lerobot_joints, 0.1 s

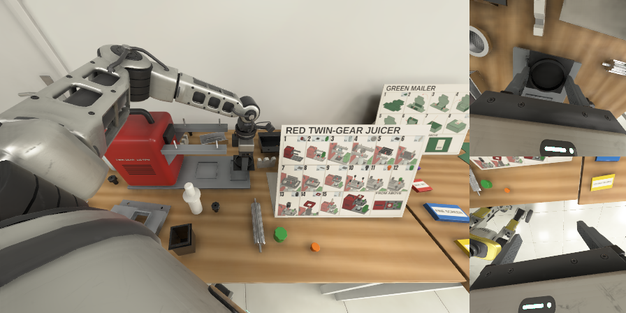R joints 145 60 -124 107 -62 98 1, 380 -300 358, 0 0 -100, 64 -77 0, 110. L joints 96 40 -119 89 -84 66 -12, 483 226 79, -1 0 -100, -85 -52 0, 69. Torso joints 437. Base. Head 31 45. Camera 110 42 512, 61 36 -71, 52 -86 0
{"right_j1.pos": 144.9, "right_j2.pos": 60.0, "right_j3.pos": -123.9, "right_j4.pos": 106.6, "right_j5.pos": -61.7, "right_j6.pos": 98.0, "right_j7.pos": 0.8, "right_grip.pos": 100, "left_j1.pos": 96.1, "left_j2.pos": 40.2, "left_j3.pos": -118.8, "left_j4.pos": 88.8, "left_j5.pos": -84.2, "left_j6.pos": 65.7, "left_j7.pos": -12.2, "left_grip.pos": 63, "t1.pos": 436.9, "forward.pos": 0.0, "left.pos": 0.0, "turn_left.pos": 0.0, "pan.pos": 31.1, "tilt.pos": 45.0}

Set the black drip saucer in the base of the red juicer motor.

{"right_j1.pos": 144.9, "right_j2.pos": 60.1, "right_j3.pos": -123.9, "right_j4.pos": 106.7, "right_j5.pos": -61.7, "right_j6.pos": 98.0, "right_j7.pos": 0.8, "right_grip.pos": 100, "left_j1.pos": 93.0, "left_j2.pos": 40.5, "left_j3.pos": -119.8, "left_j4.pos": 88.1, "left_j5.pos": -86.6, "left_j6.pos": 62.4, "left_j7.pos": -12.1, "left_grip.pos": 53, "t1.pos": 437.1, "forward.pos": -0.1, "left.pos": 0.0, "turn_left.pos": 0.0, "pan.pos": 31.1, "tilt.pos": 44.9}
